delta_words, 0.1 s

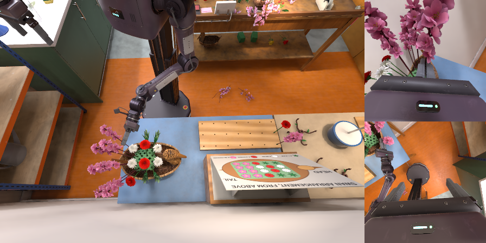R -531 424 506, 0 100 0, -92 0 39, 110. L -318 834 225, -34 30 -89, -41 81 43, 2. Base. Camera 960, -2 92 38, 100 2 0

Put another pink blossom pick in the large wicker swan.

R near 1 tipaway 0 L right 7 down 6 near 6 tipaway 0 close 2 B500500500
